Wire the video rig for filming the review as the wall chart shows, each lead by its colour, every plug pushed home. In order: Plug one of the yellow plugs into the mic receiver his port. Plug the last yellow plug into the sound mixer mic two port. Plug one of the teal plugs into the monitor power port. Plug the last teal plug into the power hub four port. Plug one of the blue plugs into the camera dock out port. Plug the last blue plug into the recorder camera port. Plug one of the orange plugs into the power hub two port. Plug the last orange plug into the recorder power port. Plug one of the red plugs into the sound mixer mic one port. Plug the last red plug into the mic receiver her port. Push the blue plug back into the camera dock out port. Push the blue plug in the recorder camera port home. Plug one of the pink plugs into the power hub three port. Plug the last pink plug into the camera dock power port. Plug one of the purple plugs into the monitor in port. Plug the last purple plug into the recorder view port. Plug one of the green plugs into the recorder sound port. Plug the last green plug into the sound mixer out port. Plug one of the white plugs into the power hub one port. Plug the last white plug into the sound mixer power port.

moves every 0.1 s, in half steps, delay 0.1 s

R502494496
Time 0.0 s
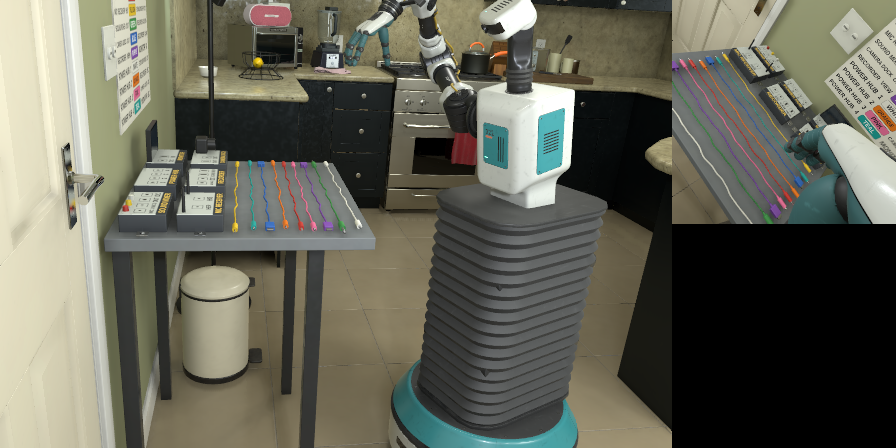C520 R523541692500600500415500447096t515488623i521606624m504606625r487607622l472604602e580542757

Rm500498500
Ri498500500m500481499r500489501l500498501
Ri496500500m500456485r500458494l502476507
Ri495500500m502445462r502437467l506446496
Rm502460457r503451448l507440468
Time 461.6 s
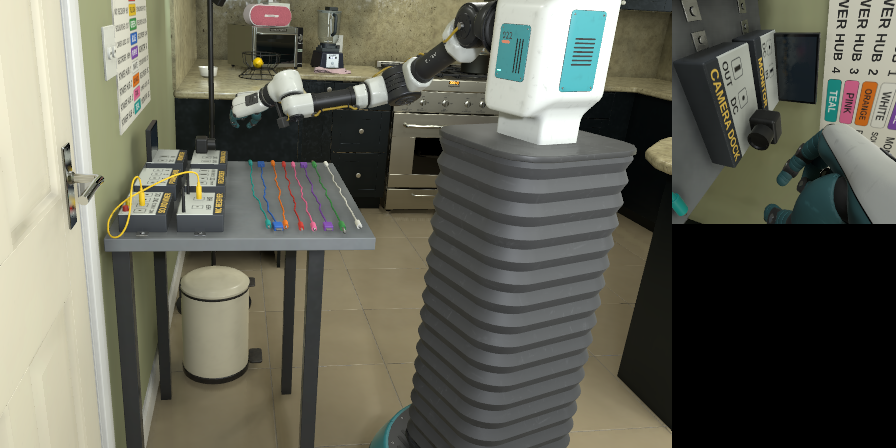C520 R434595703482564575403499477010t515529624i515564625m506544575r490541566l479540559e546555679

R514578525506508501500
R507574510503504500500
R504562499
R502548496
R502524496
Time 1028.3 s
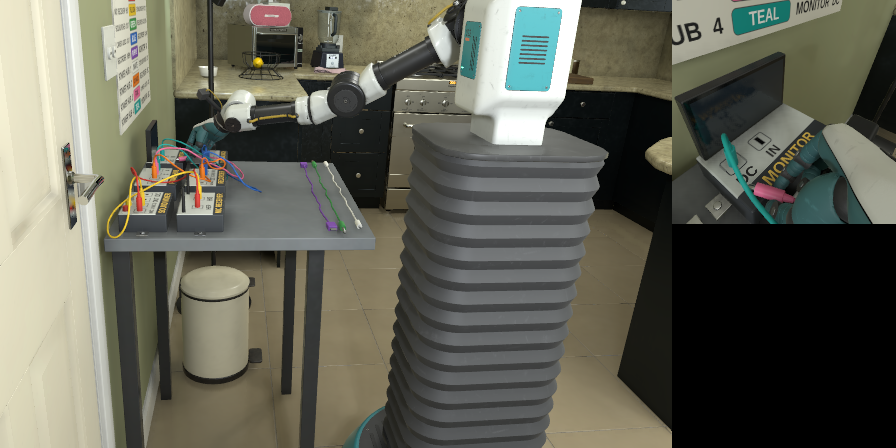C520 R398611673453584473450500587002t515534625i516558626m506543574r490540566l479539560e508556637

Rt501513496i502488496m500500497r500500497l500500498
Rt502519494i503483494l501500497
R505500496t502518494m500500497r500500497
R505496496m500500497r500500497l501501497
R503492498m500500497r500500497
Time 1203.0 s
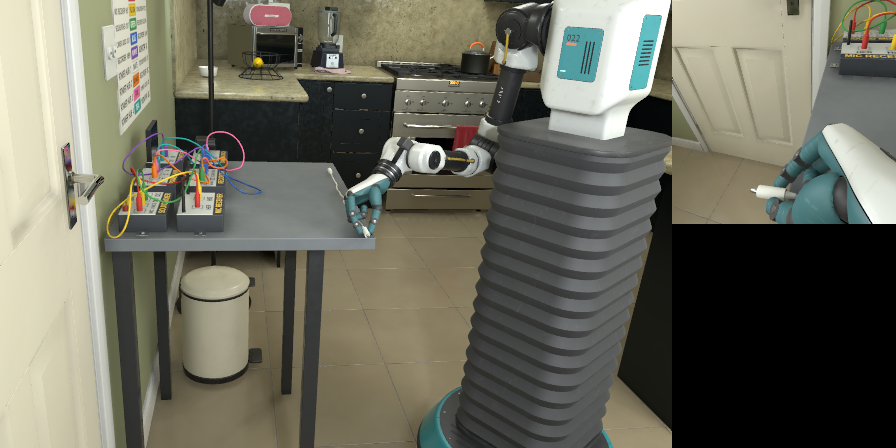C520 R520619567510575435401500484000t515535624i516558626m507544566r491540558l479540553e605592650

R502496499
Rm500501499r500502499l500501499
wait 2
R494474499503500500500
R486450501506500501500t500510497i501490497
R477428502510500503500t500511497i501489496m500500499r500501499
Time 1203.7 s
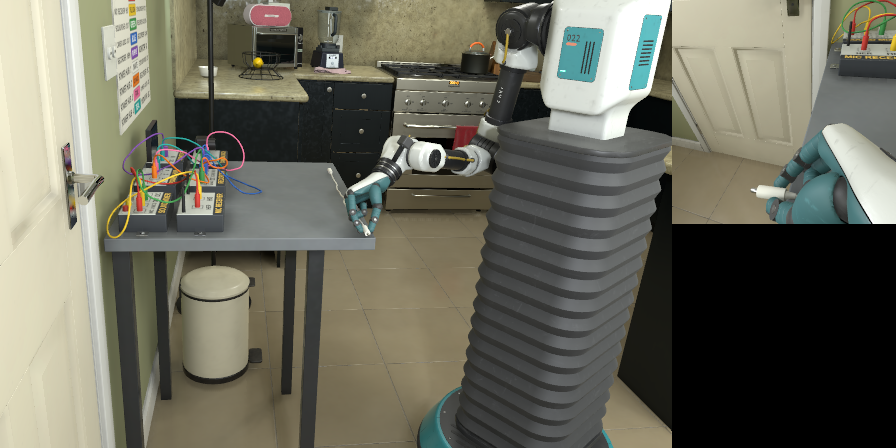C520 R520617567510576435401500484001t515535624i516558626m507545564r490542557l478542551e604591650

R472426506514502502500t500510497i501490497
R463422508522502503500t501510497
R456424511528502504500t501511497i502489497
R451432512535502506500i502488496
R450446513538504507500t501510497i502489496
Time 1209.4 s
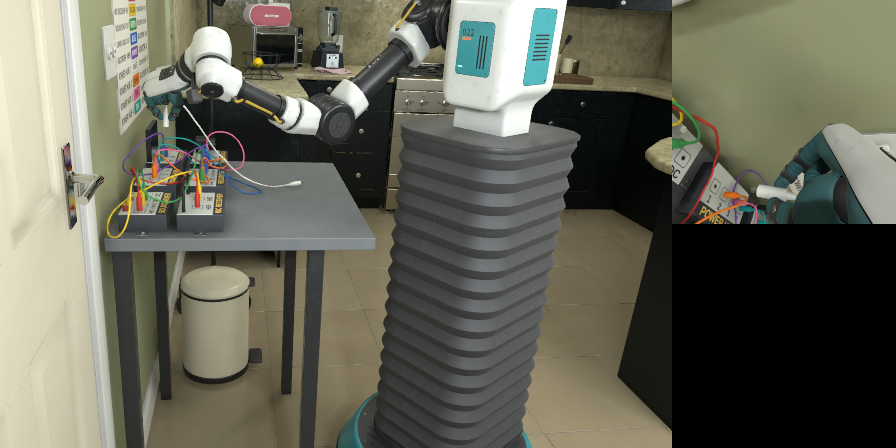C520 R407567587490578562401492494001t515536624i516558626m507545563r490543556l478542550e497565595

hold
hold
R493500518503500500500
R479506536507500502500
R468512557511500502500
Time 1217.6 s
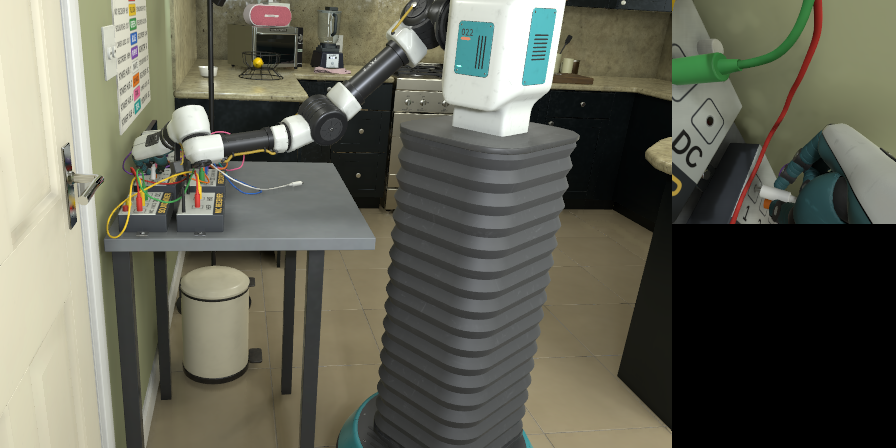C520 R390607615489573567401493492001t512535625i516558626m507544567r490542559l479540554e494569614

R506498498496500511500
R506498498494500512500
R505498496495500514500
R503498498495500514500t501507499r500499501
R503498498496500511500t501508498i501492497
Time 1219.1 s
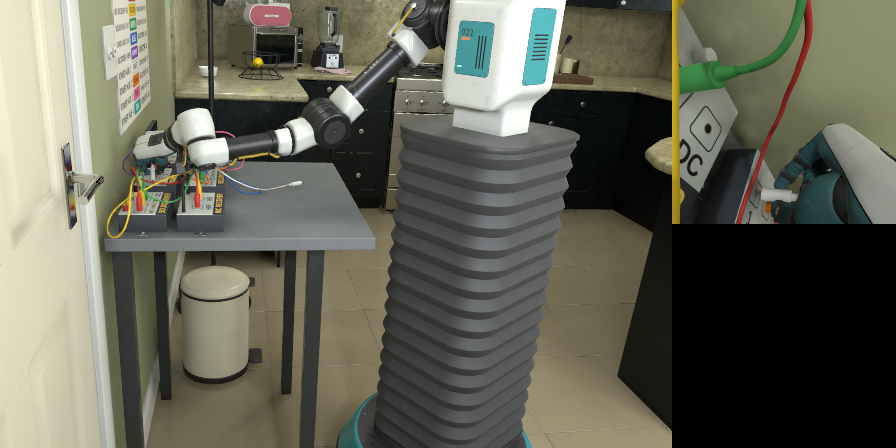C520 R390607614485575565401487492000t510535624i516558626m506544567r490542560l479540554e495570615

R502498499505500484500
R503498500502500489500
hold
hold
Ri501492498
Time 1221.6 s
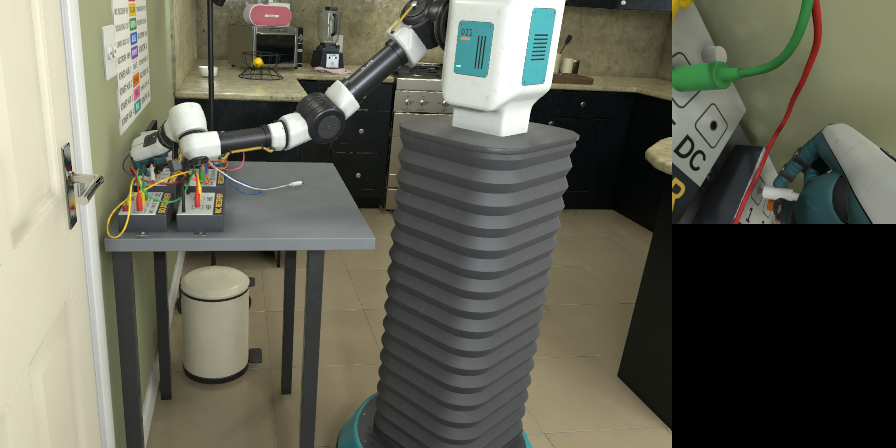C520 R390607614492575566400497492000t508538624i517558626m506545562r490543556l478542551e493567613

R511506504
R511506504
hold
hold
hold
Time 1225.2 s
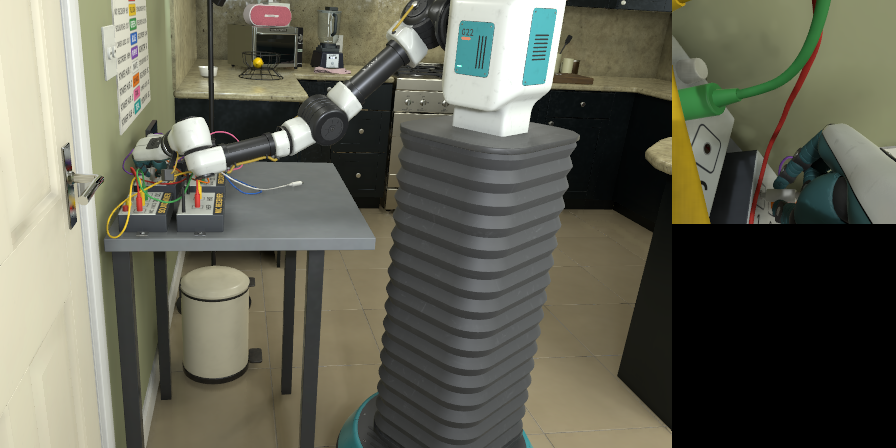C520 R390608614486574566403476506000t509536624i517557626m506544565r490543557l478541552e494568611

hold
hold
hold
R503500500t505513496i502486495m500500501r500499501l501500501
Rt507520493i503479491
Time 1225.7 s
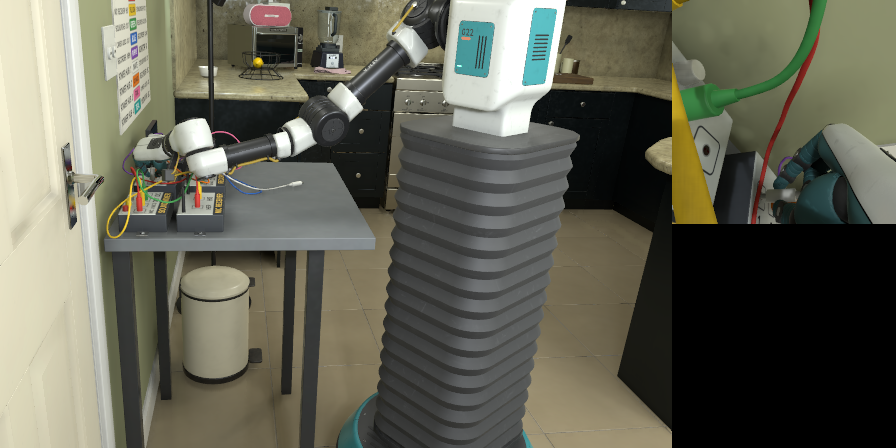C520 R390608614485574565404475507000t508536624i517557626m506544565r490543558l478541552e495569611

R504502502t507523491i504476489m500500499r500500499l501501499
Rt509522492
R504502502i504477490m500501498r500501498l500501498
hold
hold
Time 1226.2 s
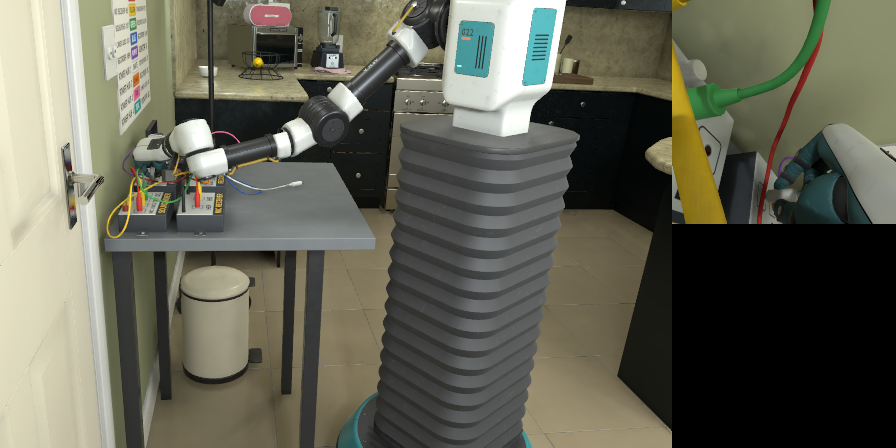C520 R390609614485574565404474507000t508537623i516557626m506545563r490543556l478542551e495569611

R504502502
R504504502
R506506501
hold
R507506502
hold
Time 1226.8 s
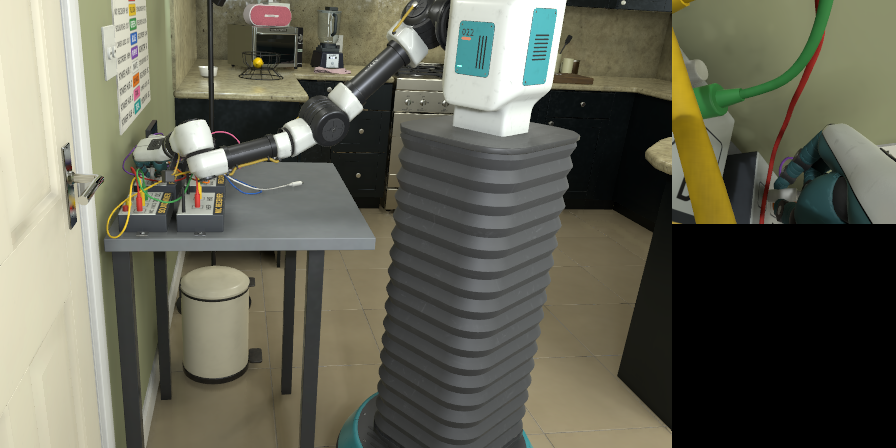C520 R390609614484574565404474507000t508538623i516557626m506545563r490543556l478542551e495569611

hold
R504504502
hold
hold
R507506502
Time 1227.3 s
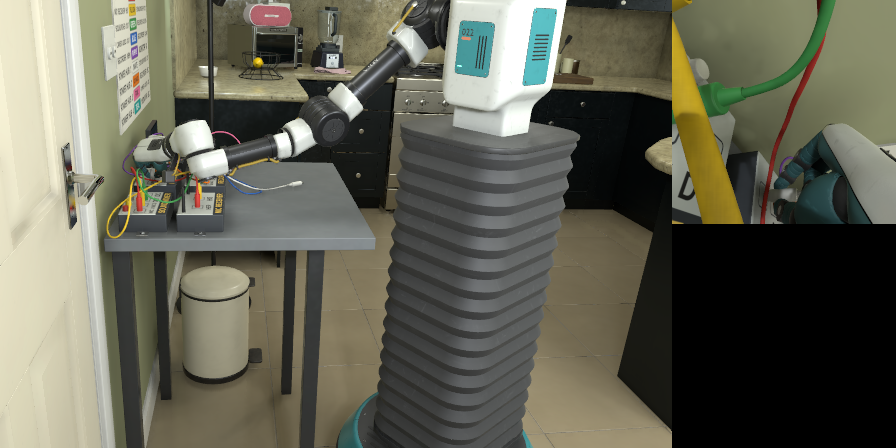C520 R390609614484574565404474507000t508538623i516557626m506545563r490543556l478542551e495569611

R507508502
R507510502
hold
R506510501
hold
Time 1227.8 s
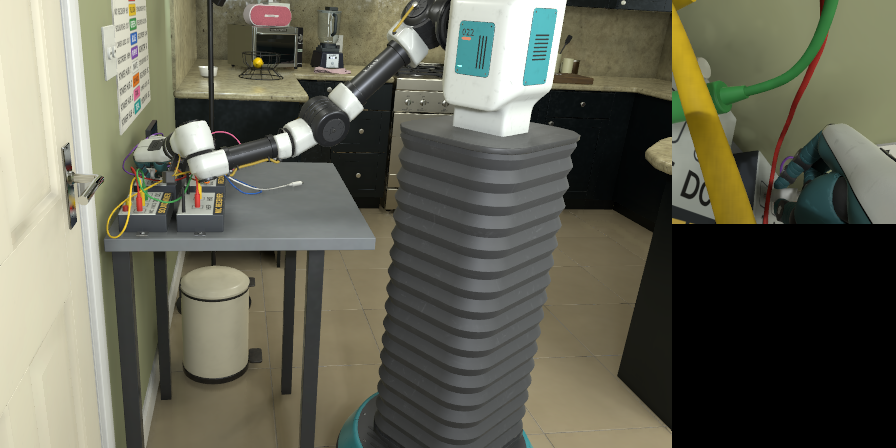C520 R390609614484574565404474506000t508538623i516557626m506545563r490543556l478542551e495569611

hold
hold
R507506502
R507504502
R505502504
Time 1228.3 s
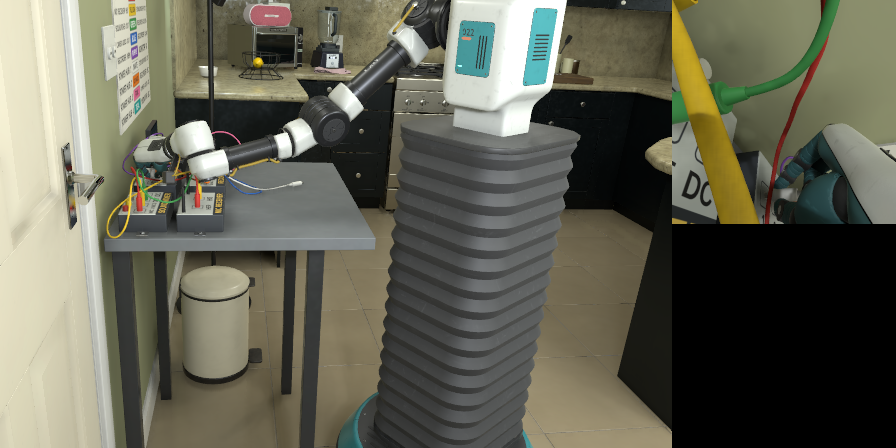C520 R390609614484574565404474506000t508538623i516557626m506545563r490543556l478542551e495569611

R505500504
hold
hold
Rt509522492
Rt508515495i503483493m500499502r500499502l500499501
R506500501t507503499i501496498m500499504r500497504l501499503
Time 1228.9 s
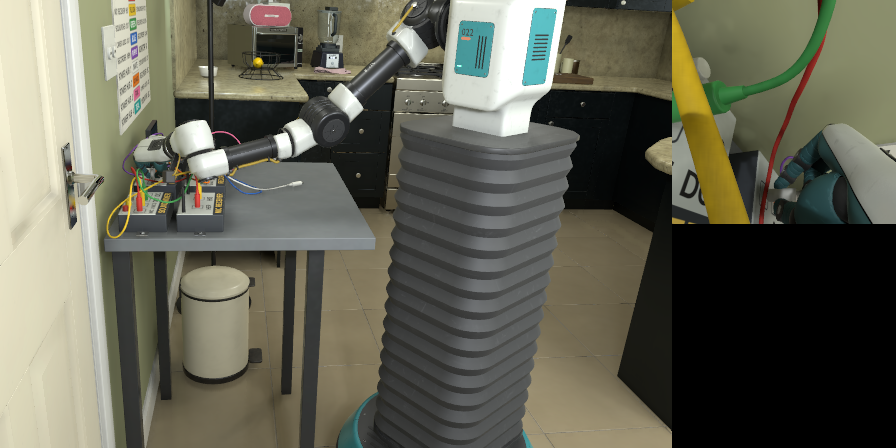C520 R390609614484574565404474506000t508538623i516557626m506545563r490543556l478542551e495569612

Rt507494501i500505500m500499505r500498508l501497506
Rt507493501i500506500m500499508r500499507l501498507
R504498502t504493501i499505500
Rt501496500m500499504r500500502
Ri499500500m500500502r500500501l500500501
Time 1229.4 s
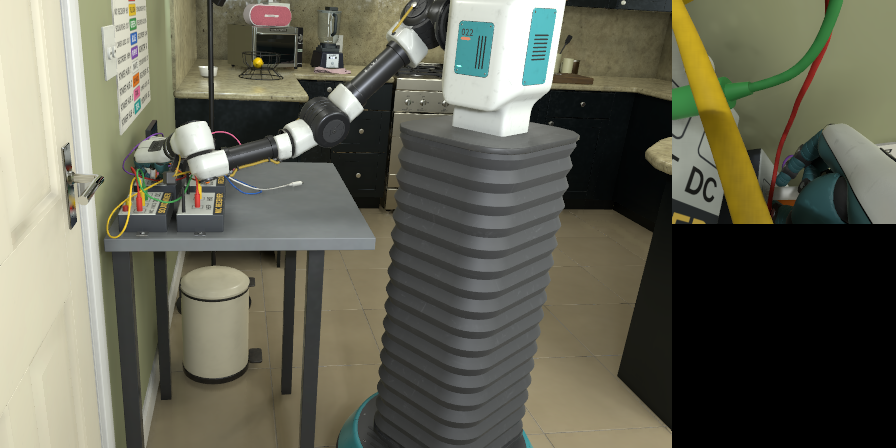C520 R390610614485575565403475507007t515532624i516563626m506543572r490540565l479539558e495570612

hold
Ri500499500
hold
Rt501498501
R503494500
R503488500
R503480500
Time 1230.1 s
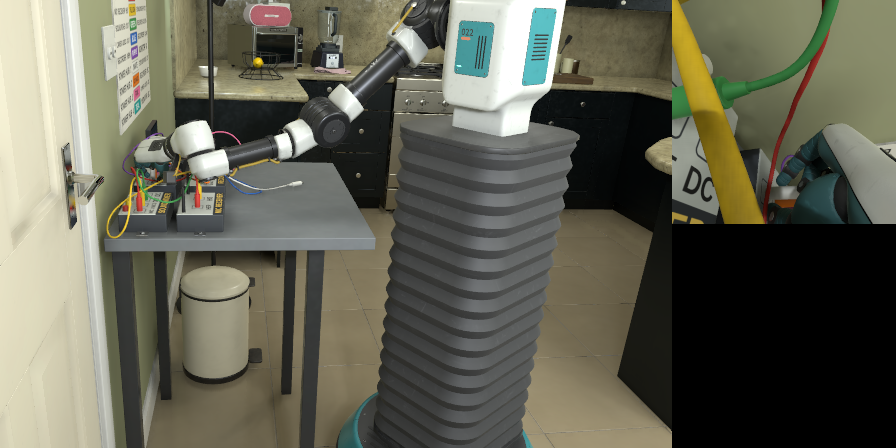C520 R390610614485575565404475507009t515529625i515563626m506543574r490540566l479539559e495570612

R501474502t500501500
R501472502
R502472503
R504476502t499501500
R503482500
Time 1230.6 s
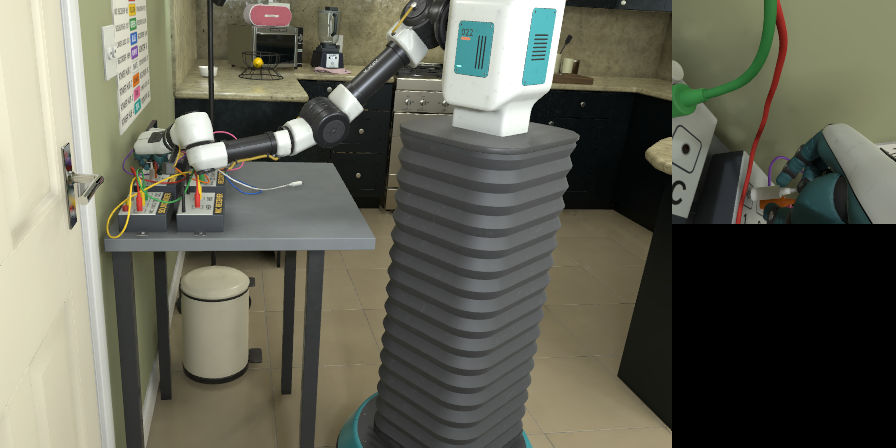C520 R390604615485575565404475507009t516530625i515563626m506543574r490540566l479539559e495570613

R503490500
hold
hold
hold
R500496500502500493500
R497494500504500485500
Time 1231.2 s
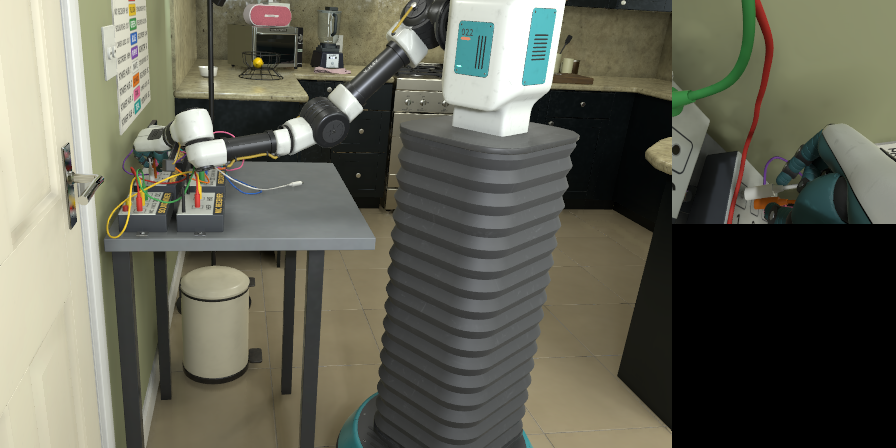C520 R390603615485574565403475507008t515530625i515563626m506543574r490540566l479539559e495570613

R496492498503500480500
R497494500503500480500
R497494500503500480500
R497492500503500480500
hold
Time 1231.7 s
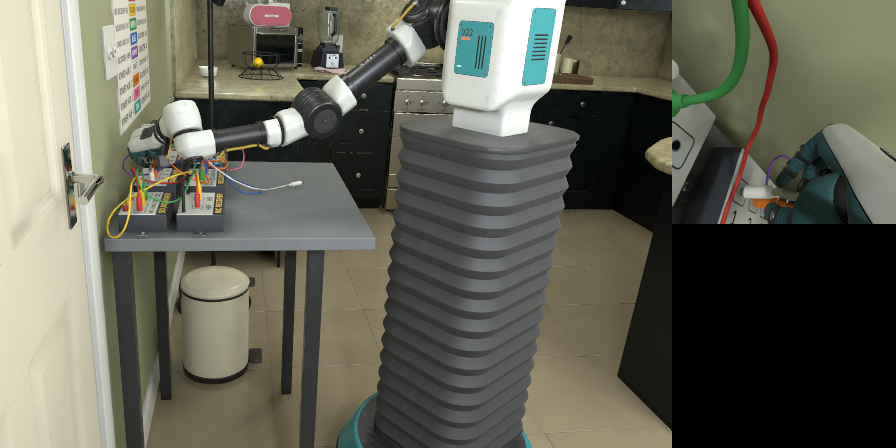C520 R389603615499574567400493506008t515530625i515563626m506543574r490540566l479539559e489562608

hold
hold
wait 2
Rt500506500i501494500
hold
Rt500506500i501494500
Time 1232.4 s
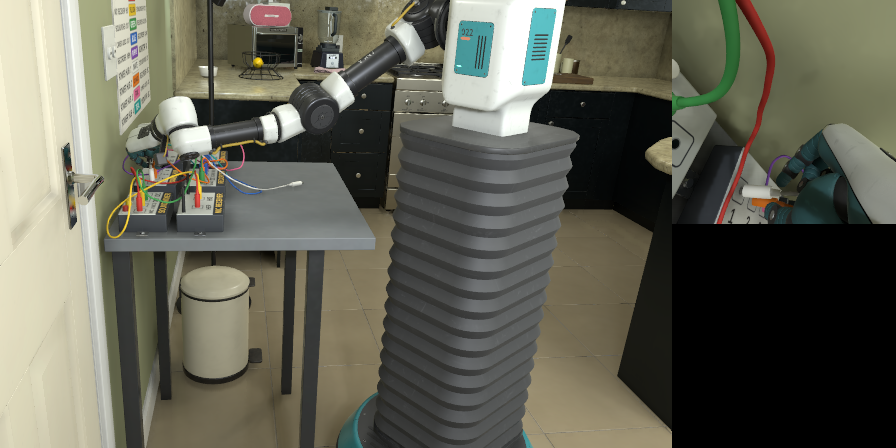C520 R389603615500574567400494506006t515532625i515562626m506543574r490540566l479539559e489561607

Rt500506500i500494500
Rt500506500i500494500
Rt500503499i500497499
Rt501511496i502488496m500500499r500500499l500500499
Rt502521492i504478491m500500497r500500497l500500498
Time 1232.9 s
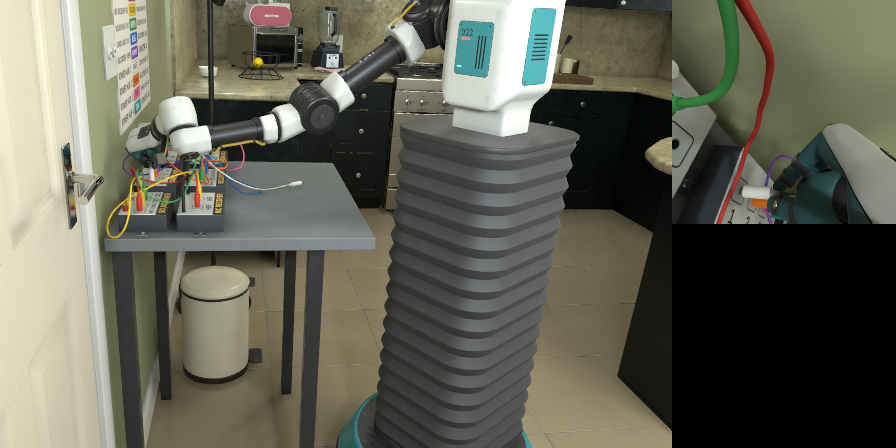C520 R389603614500574567400494506000t515538625i516556627m506543574r490540566l479539559e489561607

Rt503529489i505474488l501500497
Rm500500497r500500497
Rt503527489m500500497r500500497l501501497
Rm500500497r500500497
Rm500500497r500500497l500500498
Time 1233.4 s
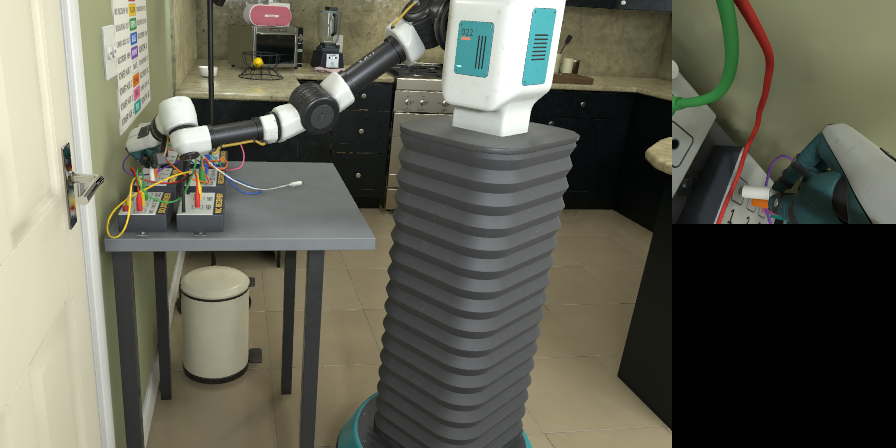C520 R389603614500574567400494506000t514539625i516554626m506544570r490540562l479539556e489561607

Rm500500497r500501497l500500498
hold
Rm500500497r500501498l500501498
hold
Rm500501498r499501498
hold
Rm500501498r500501499l500501499
R504500499
R507504500
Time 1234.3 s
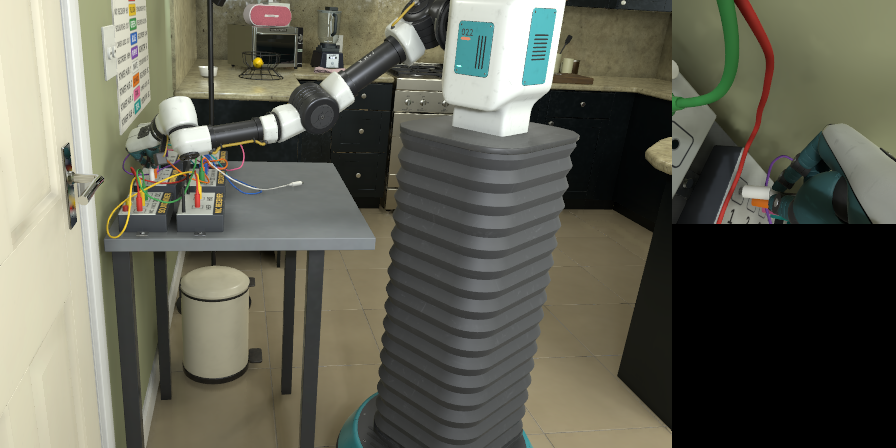C520 R389603614500574567400494506000t514539625i516554626m506545563r490542556l478541551e489561607

R509508498
R510510500
R510510500
hold
hold
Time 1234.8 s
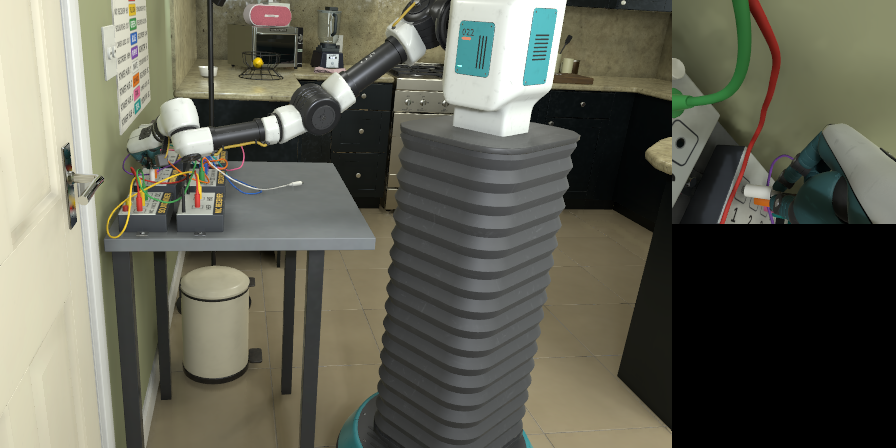C520 R390603614499574567400493506000t513540625i516554626m506545562r490542556l478541551e489562607

hold
R506512501
R506514501
R508514501
R508516501
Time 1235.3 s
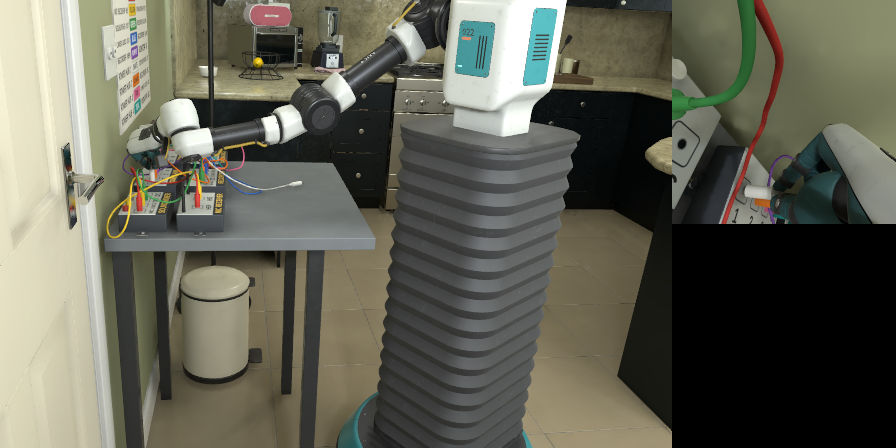C520 R389603614499574568400493506000t512540625i516555626m506545562r490542556l478541551e489561607

hold
hold
hold
R508518501
R510520503
R511522502
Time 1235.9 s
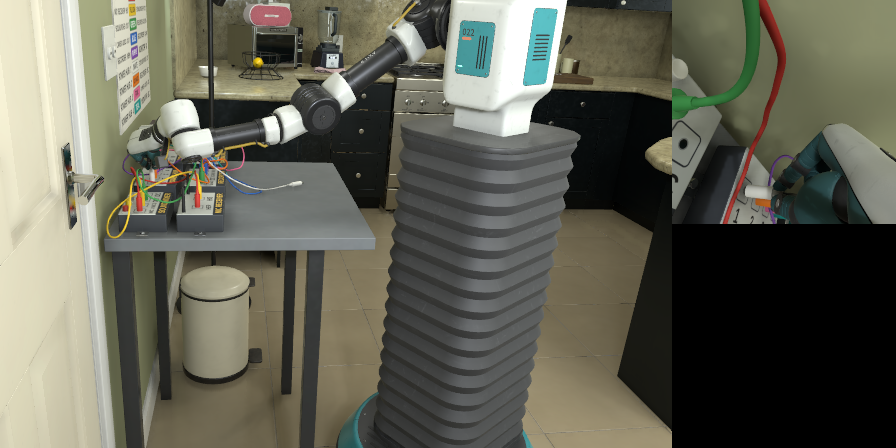C520 R390604614499574568400493506000t512540625i516555626m506545562r490542556l478541551e489562607

R510518500
R510518500
hold
hold
R508514501
R506508501
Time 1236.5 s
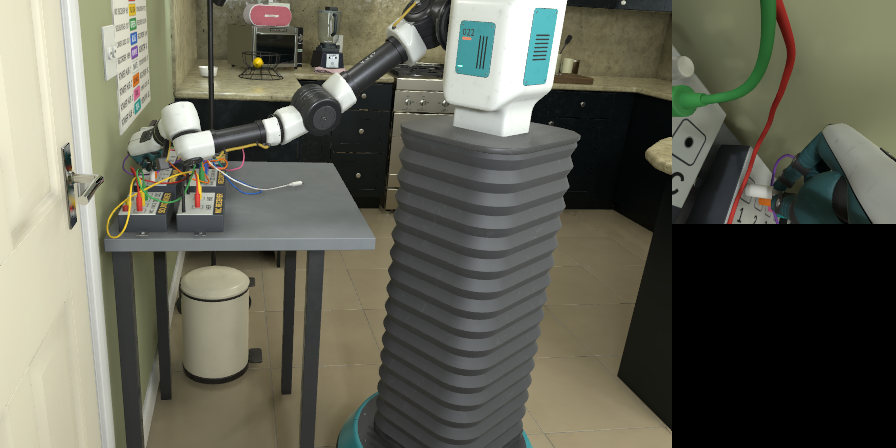C520 R390605614499574568400493506000t512540625i516555627m506545562r490542556l478541551e489562607

R506504501
R503500500
hold
hold
hold
Rt505522491i505476490m500500501l500500501
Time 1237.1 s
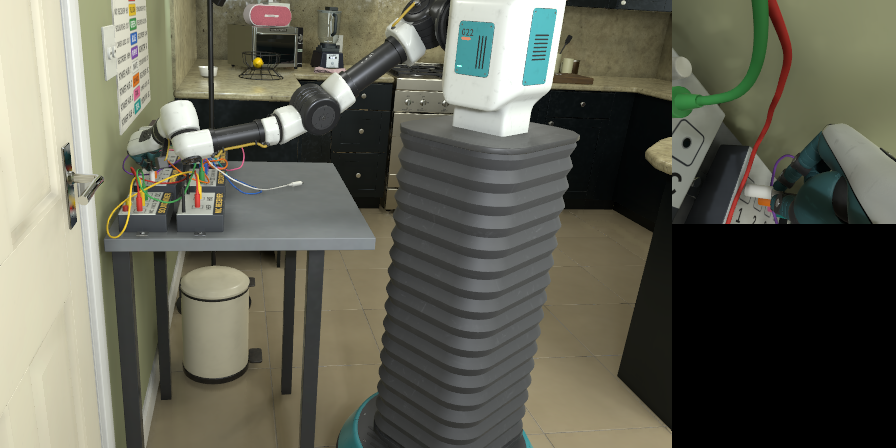C520 R390604614500574567400494506000t512540625i516555627m506545562r490542556l478541551e489562607

Rt504509496i502489495m500500504r500498502l500500503
Rt503494499i500504499m500500507r500498505l501498507
Rt503490500i499512500m500499510r500498509l500499505
Rt502489500i499510499
R504496499i499508499m500499504l500500502
Rt500497500i500501499l501499503
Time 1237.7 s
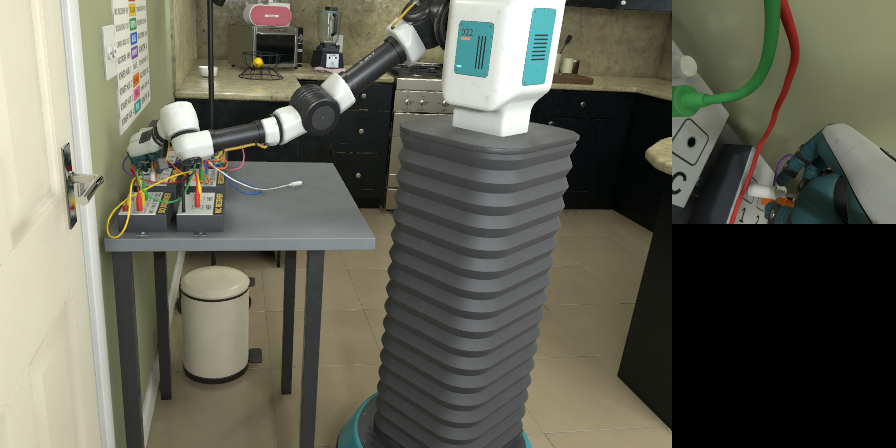C520 R390605614500574567400494506011t515529624i515565625m507544574r490540565l478540557e489562607

Rt500501500
Rt500501500
Ri500499501
R504488495
R504472485
R504454472
R502440463
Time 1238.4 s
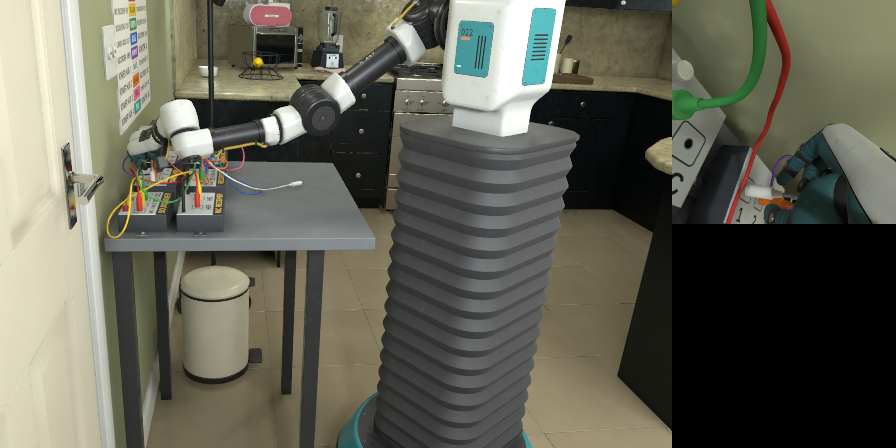C520 R390603613500574567400494506010t515529624i515565626m507543574r490540566l479539560e489562607

R505424466
R506408481
R514412515502504499500
R528432557503512498500
R542466589504518495500
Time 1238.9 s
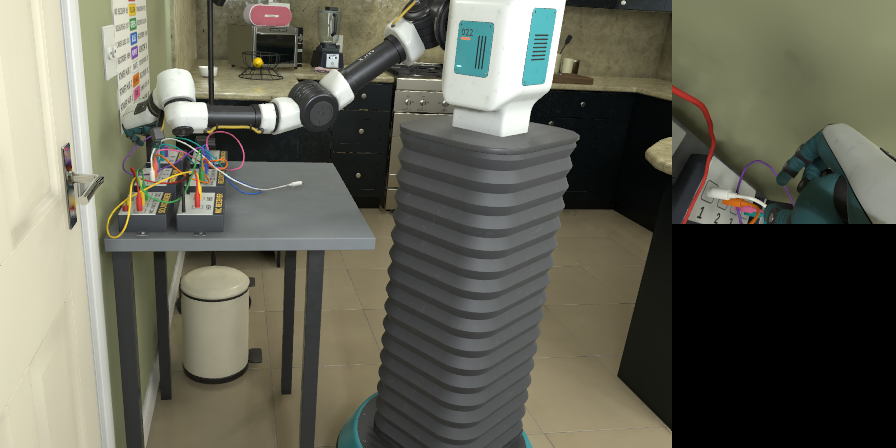C520 R390585608500574567400494507010t515529624i515565626m507543574r490540566l479539560e488559604

R547484602505520496500
R548494604505520496500
R549498601505520496500
R549496601505520496500
R550496603505522496500
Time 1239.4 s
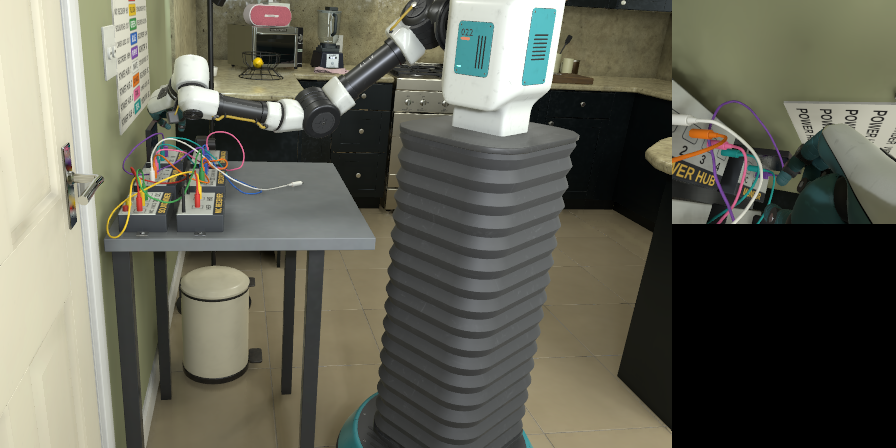C520 R403581634514571569403497523010t515529624i515565626m507543574r490540566l479539560e491567627

R550496603504522495500
R549496601504520495500
R544496595505518496500
R540496583503516498500
R532496566503514498500
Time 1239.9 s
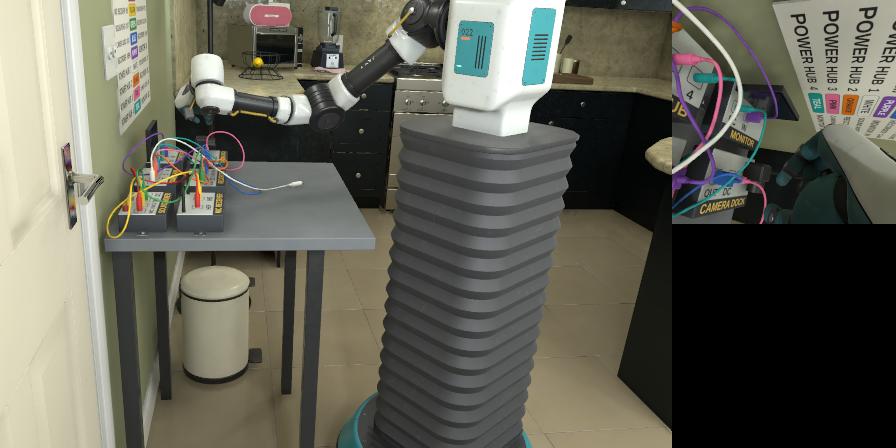C520 R413581656527569568407499538010t515529624i515565626m507543574r490540566l479539560e494566647

R526496551503512498500
R517496532
hold
R504496502
hold
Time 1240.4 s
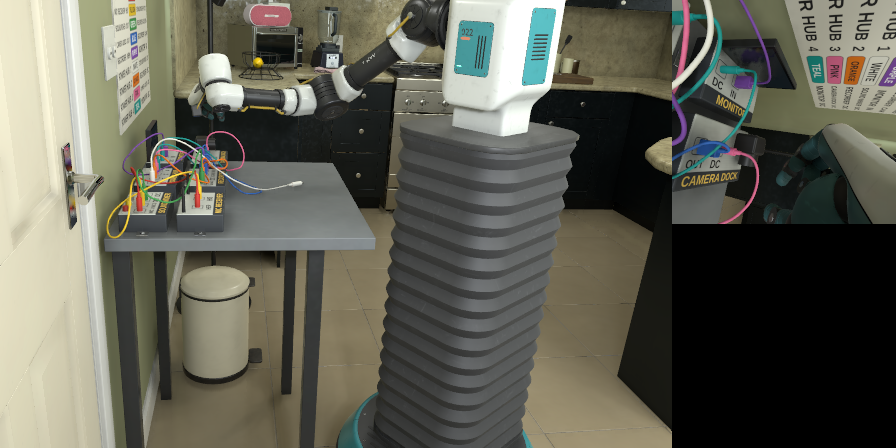C520 R419581668533567567411499545010t515529624i515565626m507543574r490540566l479539560e495562659

hold
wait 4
B501503499
B505510497
R502496496 B510521494
B515532490
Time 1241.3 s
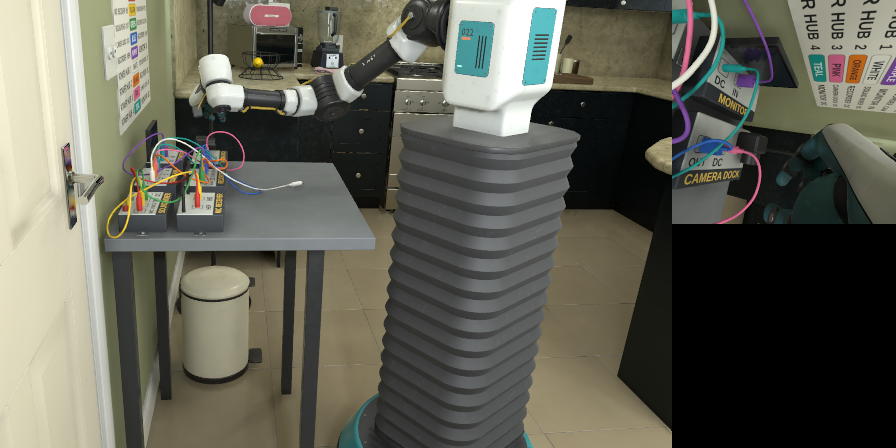C520 R420582667533567566411500545010t515529624i515565626m507543574r490540566l479539560e496562658

B519542487
B523550485
B527557483
B528560482
B529561481
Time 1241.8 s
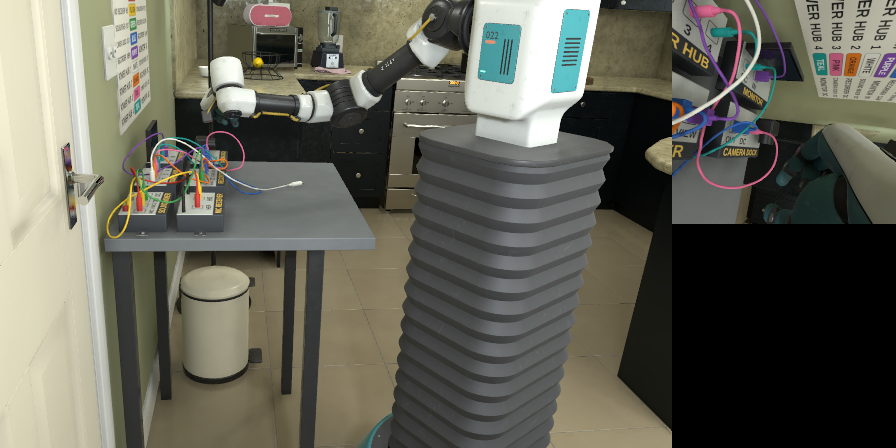C520 R432581648537567565413499550010t515529624i515565626m507543574r490540566l479539560e507562638

B529561481
B528558482
B524553484
B521545486
B517537488
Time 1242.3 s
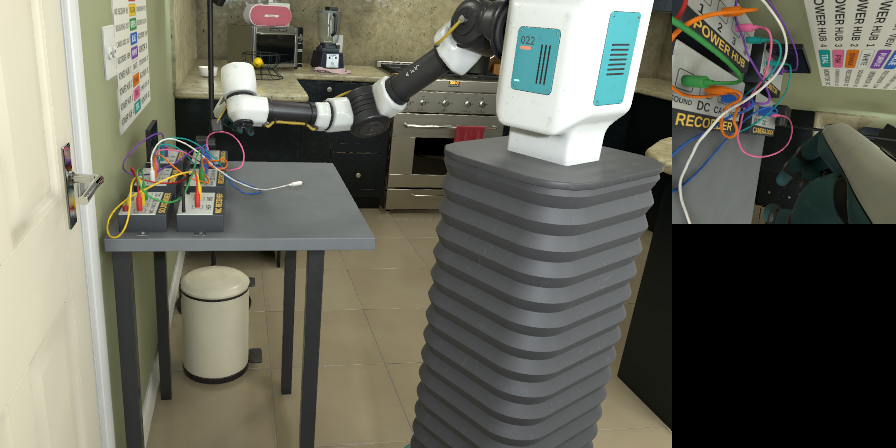C520 R445581626541567562417499555010t515529624i515565626m507543574r490540566l479539560e520562611

B512527491
B506515495
hold
hold
hold
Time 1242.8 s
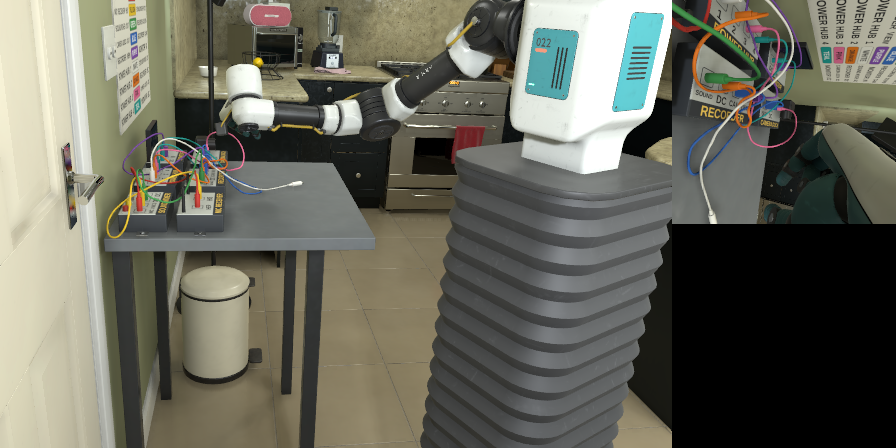C520 R450581620542567561418499557010t515529624i515565626m507543574r490540566l479539560e524562601

hold
hold
hold
hold
hold
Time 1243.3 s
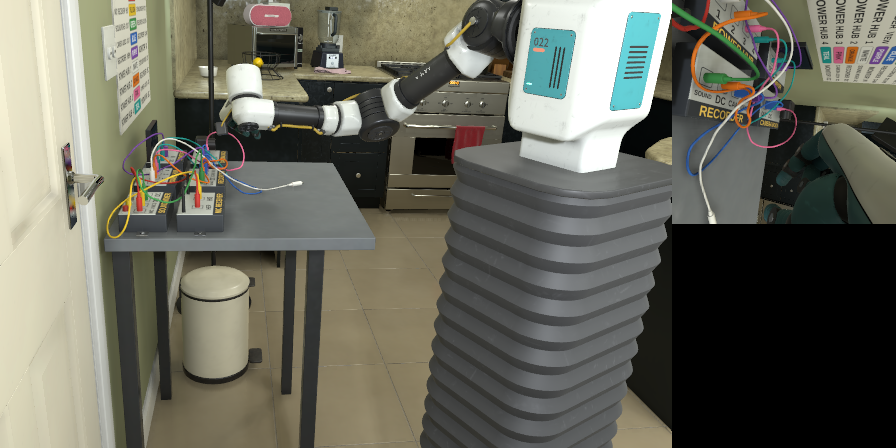C520 R450581620542567561418499557010t515529624i515565626m507543574r490540566l479539560e524562601

hold
hold
hold
R515504516502504499500
R526514538502508499500
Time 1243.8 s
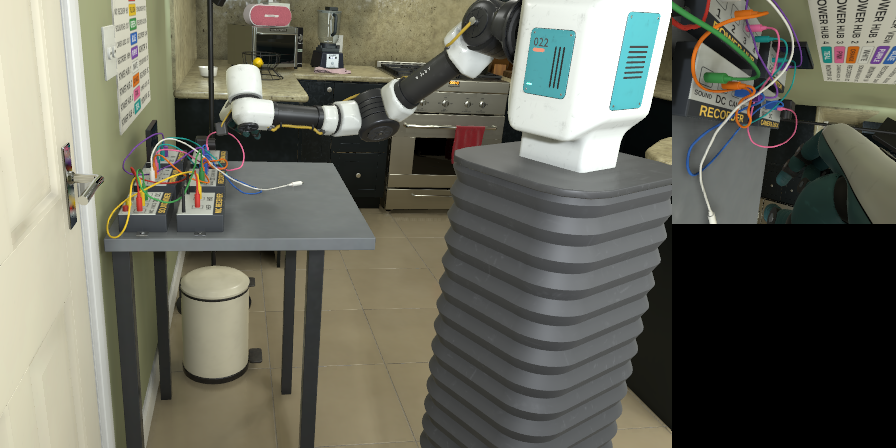C520 R450581620542567561418499557010t515529624i515565626m507543574r490540566l479539560e524562600

R539524561502512499500
R545530573502516499500
R553534583503518498500
R555536586503518498500
R558536589503518498500
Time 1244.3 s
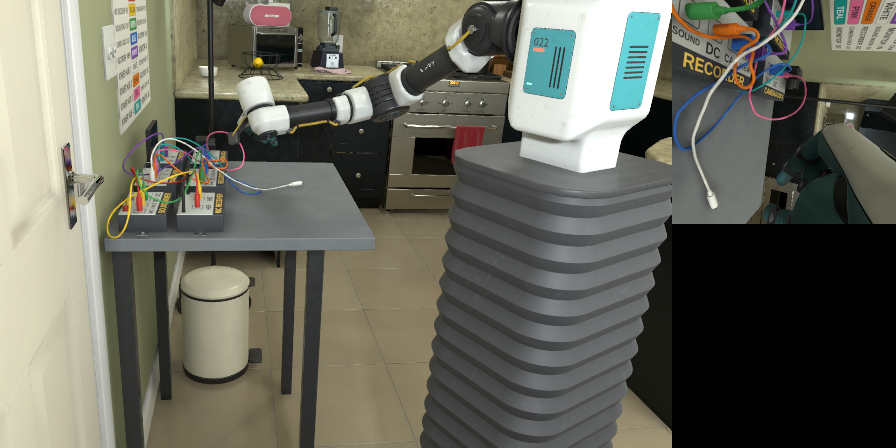C520 R460589637551565557425500567010t515529624i515565626m507543574r490540566l479539560e530554615

R558538589502520496500
R554548582502518496500
R547560572503516498500
R533572550502510499500
R521576527502506499500
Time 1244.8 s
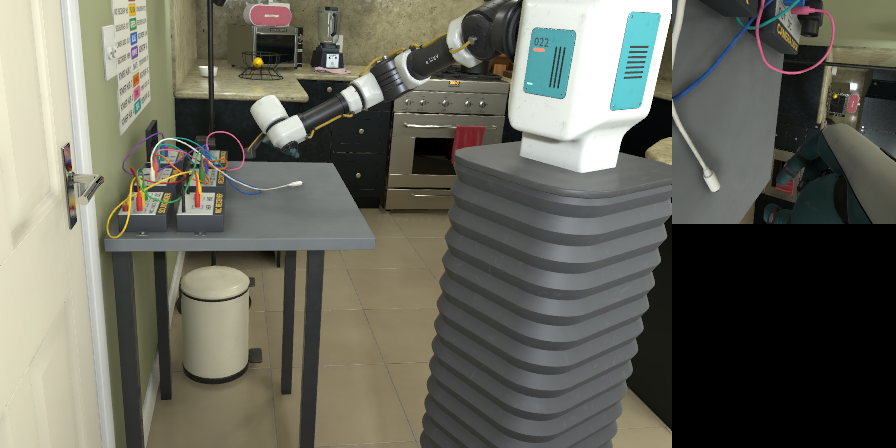C520 R473602658560562550436500577010t515529624i515565626m507543574r490540566l479539560e535543625

R509568506
R503552498
R501526494
hold
hold
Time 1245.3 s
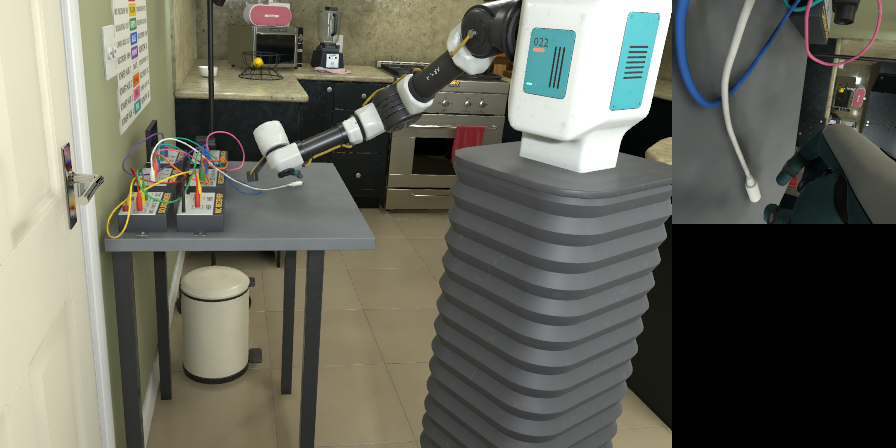C520 R474616660562561549438500578010t515529624i515565626m507543574r490540566l479539560e538559616

hold
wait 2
R502496496
R501496494
hold
hold
